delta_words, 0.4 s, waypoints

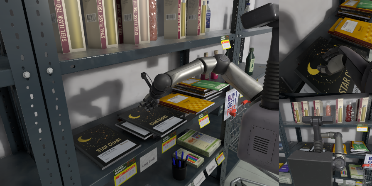R -3 365 874, -73 66 16, 52 39 76, 27, tips 13 20 104, 17 59 105, 4 59 105, -11 60 102. Base. Camera 459, -2 32 95, 100 5 0

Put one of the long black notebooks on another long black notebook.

R right 124 down 3 near 81 tipnear 28 cw 48 tipleft 19 open 1t500500500i500500500m500500500r500500500 B500500500
